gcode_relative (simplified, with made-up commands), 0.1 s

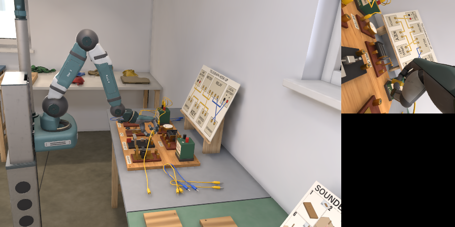R 530 -88 119, 41 -36 -84, 91 22 35, 0, tips 19 35 106, 19 56 108, 6 45 63. Base. Camera 0 -1443 755, 39 86 -33, 92 -39 7

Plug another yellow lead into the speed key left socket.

G91 G1 X2.6 Y10.0 Z0.0 A-4.0 B0.6 C3.7 S0.0
